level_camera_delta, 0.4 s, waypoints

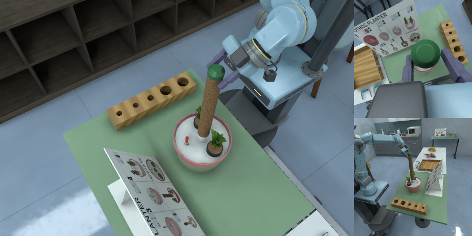R 122 573 440, -66 70 -26, -37 0 93, 53. Camera 1011, 2 86 51, 100 -2 0

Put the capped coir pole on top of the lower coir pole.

R555457542500500500500
